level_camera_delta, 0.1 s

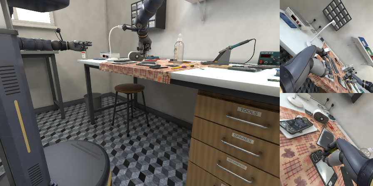R 18 32 960, 2 99 15, 22 -15 96, 4, tips 15 36 124, 24 55 126, 6 55 125, -10 42 58, -21 41 53. L -382 -48 1110, 97 0 -24, -24 0 -97, 35, tips 15 -22 124, 24 -72 125, 6 -72 125, -10 -40 66, -22 -39 59. Base. Camera 856, 0 29 96, 100 0 0

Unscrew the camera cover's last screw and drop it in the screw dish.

R500496498501501499496t501505498i498495498m500499499r500500501l500500501 L500500500500500500499t500500500i500500500m500500500r500500500l500500499 B500500500
